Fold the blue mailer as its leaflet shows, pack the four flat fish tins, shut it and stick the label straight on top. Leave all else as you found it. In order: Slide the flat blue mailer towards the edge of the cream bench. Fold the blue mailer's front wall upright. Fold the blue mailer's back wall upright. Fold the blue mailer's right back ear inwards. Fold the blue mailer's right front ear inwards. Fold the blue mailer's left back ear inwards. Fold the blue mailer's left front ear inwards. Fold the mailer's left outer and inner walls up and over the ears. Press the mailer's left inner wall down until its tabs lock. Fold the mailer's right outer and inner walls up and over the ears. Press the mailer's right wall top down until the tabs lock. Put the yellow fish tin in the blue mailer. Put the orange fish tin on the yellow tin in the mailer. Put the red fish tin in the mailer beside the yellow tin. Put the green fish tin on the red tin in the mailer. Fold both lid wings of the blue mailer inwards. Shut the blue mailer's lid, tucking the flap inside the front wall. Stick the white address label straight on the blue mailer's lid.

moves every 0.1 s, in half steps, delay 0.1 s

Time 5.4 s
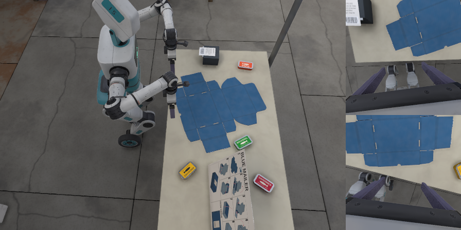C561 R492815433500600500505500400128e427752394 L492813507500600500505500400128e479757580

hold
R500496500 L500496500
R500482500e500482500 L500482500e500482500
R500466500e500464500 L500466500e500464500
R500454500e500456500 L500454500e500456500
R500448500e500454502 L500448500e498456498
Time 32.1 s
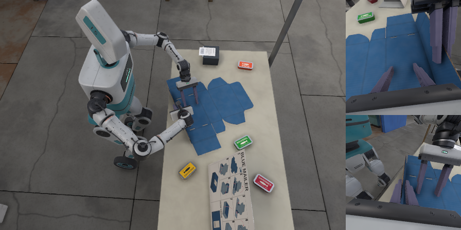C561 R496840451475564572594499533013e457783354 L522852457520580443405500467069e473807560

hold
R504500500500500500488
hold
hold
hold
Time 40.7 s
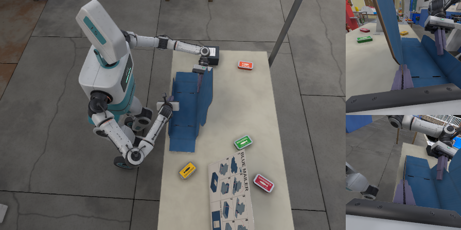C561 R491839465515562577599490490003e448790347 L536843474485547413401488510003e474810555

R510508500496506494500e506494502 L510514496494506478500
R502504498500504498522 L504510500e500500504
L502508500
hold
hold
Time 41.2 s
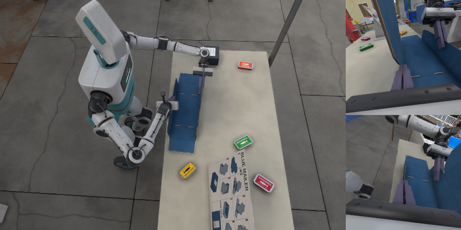C561 R493840465520564575598486486023e448790347 L537845473487545412401500514003e474811555

R500500502
hold
hold
hold
R498476484496512510500
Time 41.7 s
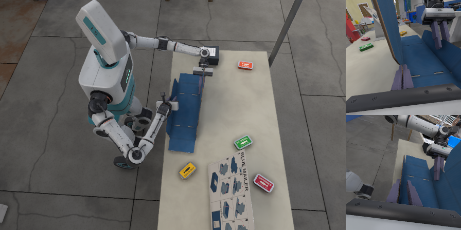C561 R493840465520563575598486486025e448790347 L537845473487545412401500514003e474811555

R496454468492524520500
R501448460492526520500
R507456452494522518488
R521470432496512512500
R535484416498502504482
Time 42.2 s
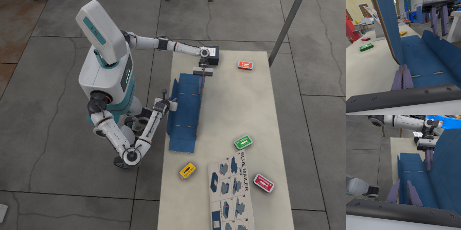C561 R494829452523571566594500467025e444781341 L537845473487545412401501514003e474811555

R541492409
R541494407498500500475
R541502405496500502500
R541512407494498504500e478492488
R539520407490496506500e494490496
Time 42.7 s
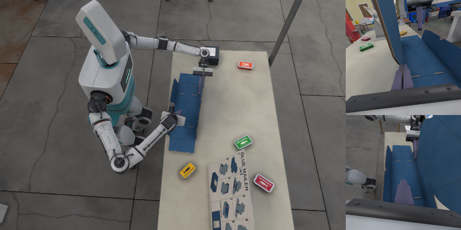C561 R505828426522573565595500468000e433779334 L537845473487545412401501514003e474811555

R539524405486496506500
R539526405486496506500
R539526407486496508500
R541528413486496508500
R549530425488496506500
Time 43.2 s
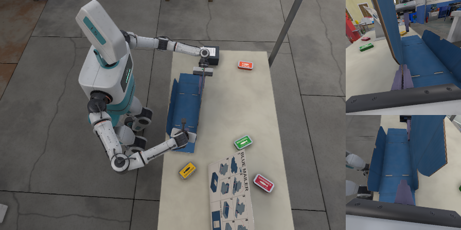C561 R516835400514582556596503472000e436779336 L537845473487545412401501514003e474811555

R565538449492496506500
R576542479498498508500e573510555
R566540517506508506500
R545530545512520504500
R513522548514528504500
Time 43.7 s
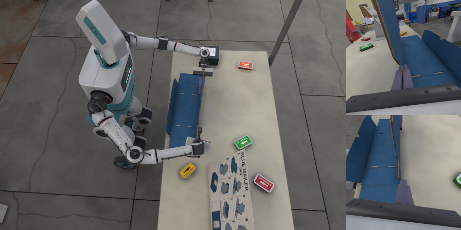C561 R532845397511581558594510468000e451783347 L537845473487545412401501514003e474811555

R485516540512532506500
R466512526510534506500
R456508519510536506500
R456506521508536508500
R462504525506534510500e460484473
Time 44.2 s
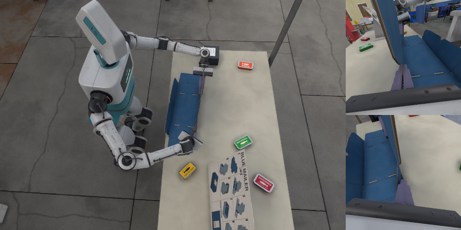C561 R523847405526576559578520440000e437785338 L537845473487545412401501515003e474810555

R470502530504534510500
R474502532502536510500
R480500536502536510500
R486500538500534512500
R493500542498534512500
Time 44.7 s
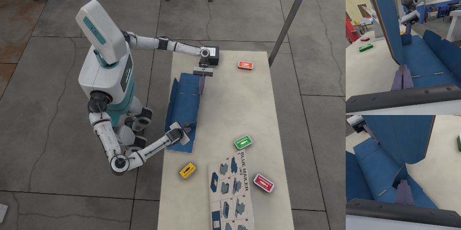C561 R517848414538578549552526419000e433781335 L537845473486545412401501516003e474810555

R501502546498536512500
R513500548498534510500
R523500548496532510500
R535500546494528512500
R541500539494522510500
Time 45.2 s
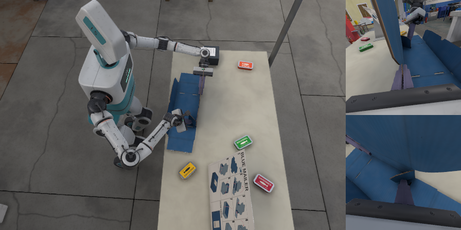C561 R521848427543584533521526406000e448782345 L537845473487545412401501515003e474810555

R528500520496512506500
R510500504
hold
hold
hold
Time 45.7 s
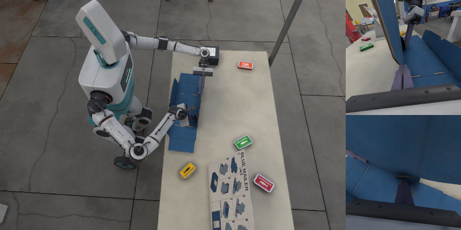C561 R524847430542586529516525404000e453782349 L537845473487545412401501514003e474810555

hold
hold
R502504500
Re502494500
hold
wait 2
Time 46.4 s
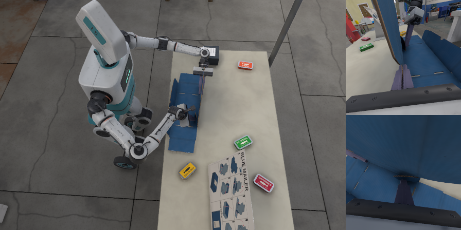C561 R524848430542586529516525404000e453781349 L537845473487545412401501514003e474811555

R472480474500502506500
R445458447500504512500
R441440441500504514500
R445436449500504516500
R433450457500502518500
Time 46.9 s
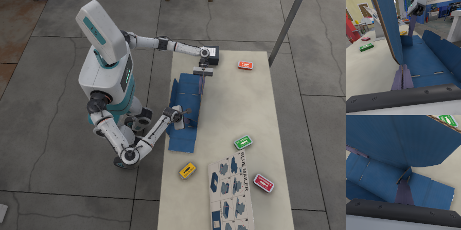C561 R512836418535589528510526404000e443774340 L537845473488545412401501514003e474811555

R412468463502502520500
R402476465502504522500e440478465
R398482469500504522500
R400496477500504516500
R404512485500504508500
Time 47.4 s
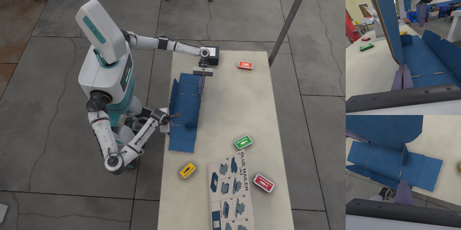C561 R486830409520594528502529404000e426770331 L537845473487545412401501514003e474810555

R420536497500504500500
R442556507498504494500
R482574516498504490500
R522578516498504490500
R552550503500502494500
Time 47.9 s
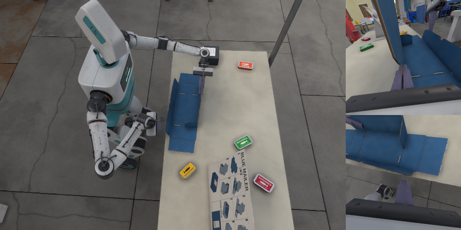C561 R476846411527593526500527404000e420776329 L537845473488545412401501514003e474810555

R572516489500500496500e532500508
R580494495
R578484513
R567482539
R551486559
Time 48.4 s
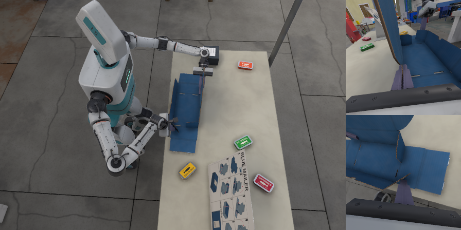C561 R495845414528592526500527404000e434776335 L538845473489545411401501513003e474811555

R529494570
R507502572
R489506568
R477506552
R494484500e498488498
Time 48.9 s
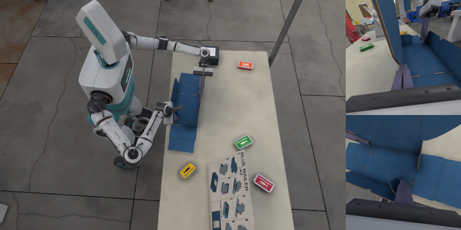C561 R497845432529592526500527404000e449779345 L538845473487545412401501515003e474811555

R515456452e468470472
R513438438500500500500e458464465
R503438450496502498516e468468476
R502456474488508490500e494474494
R506480492480512484530
